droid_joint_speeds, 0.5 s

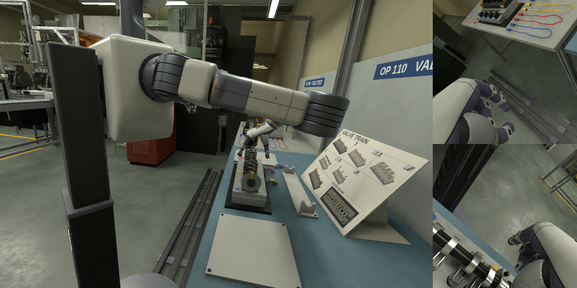R joints 75 52 -82 98 118 -85 -93, 448 -195 1013, 2 5 -100, -70 72 2, 71, tips 15 -12 123, 15 105 124, 6 43 75, -10 40 66, -21 39 59. L joints 75 78 -70 110 60 -72 52, 545 420 1103, 0 0 -100, -95 -30 0, 0, tips 16 -48 121, 21 -80 125, 6 -43 74, -10 -40 66, -22 -39 59. Torso joints 781. Base. Camera -187 -659 1270, 65 71 -28, 75 -66 7

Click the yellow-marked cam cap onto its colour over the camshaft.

[0.06, 0.01, -0.03, -0.12, 0.07, 0.05, 0.16, 0.62, 0.000, 0.051, 0.003, 0.000, -0.043, 0.003, 0.000, 0.000, 0.000, 0.000, 0.000, 0.000, 0.000, 0.000, 0.000, 0.00, 0.00, 0.00, 0.00, 0.00, 0.00, 0.00, 1.00, 0.000, 0.000, 0.000, 0.000, 0.000, 0.000, 0.000, 0.000, 0.000, 0.000, 0.000, 0.000, 0.000, 0.000, 0.000, 0.000, 0.000, 0.000, 0.000]
